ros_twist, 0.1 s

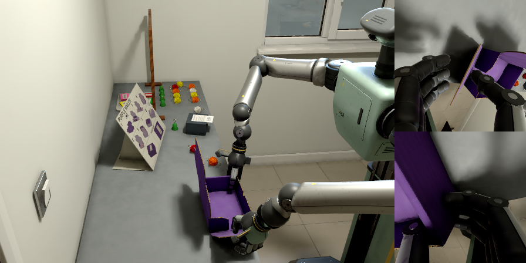R 496 -164 29, 17 23 -96, -29 -92 -27, 5, tips 0 -24 149, 23 -10 130, 0 0 139, -23 -6 136. L 560 245 131, 25 -46 -85, 37 -77 52, 31, tips 0 25 145, 23 -23 146, 0 -23 147, -23 -23 147. Base. Camera 804 1052 981, -11 -86 -49, -99 12 1

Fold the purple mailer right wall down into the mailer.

right_twist: {linear: {x: 0.000, y: 0.000, z: 0.000}, angular: {x: 0.00, y: 0.00, z: 0.00}}
right_gripper: {position: 0.000}
right_thumb: {thumb_x: 0.000, thumb_y: 0.000, thumb_z: 0.000}
right_index: {index_x: 0.000, index_y: -0.009, index_z: 0.001}
right_middle: {middle_x: 0.000, middle_y: 0.000, middle_z: 0.000}
right_ring: {ring_x: 0.000, ring_y: 0.000, ring_z: 0.000}
left_twist: {linear: {x: 0.024, y: -0.010, z: -0.195}, angular: {x: -0.18, y: -0.28, z: -1.42}}
left_gripper: {position: 0.030}
left_thumb: {thumb_x: 0.000, thumb_y: 0.000, thumb_z: 0.000}
left_index: {index_x: 0.000, index_y: 0.000, index_z: 0.000}
left_middle: {middle_x: 0.000, middle_y: 0.000, middle_z: 0.000}
left_ring: {ring_x: 0.000, ring_y: 0.000, ring_z: 0.000}
cmd_vel: {linear: {x: 0.000, y: 0.000}, angular: {z: 0.00}}
